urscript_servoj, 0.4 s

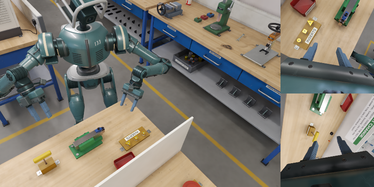R joints 63 52 -29 110 -107 97 71, 512 -257 283, 53 27 -80, 33 81 49, 60. L joints 49 51 -41 124 -107 83 7, 440 151 147, 32 -41 -85, -78 -63 1, 60. Torso joints 400. Base. Camera 1169 -73 1042, -65 26 -72, 31 95 7
servoj([1.1020, 0.8992, -0.5020, 1.9221, -1.8602, 1.6963, 1.2356]) # right
rq_move(117) # right
servoj([0.8577, 0.8920, -0.7225, 2.1609, -1.8736, 1.4549, 0.1287]) # left
rq_move(117) # left
set_torso([0.400])
set_base([0.000, 0.000, 0.0000])

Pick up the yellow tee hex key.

servoj([1.2658, 0.8376, -0.7235, 1.7232, -1.8810, 1.7963, 1.4121]) # right
servoj([0.8530, 0.8930, -0.7236, 2.1608, -1.8762, 1.4507, 0.1270]) # left
set_torso([0.401])
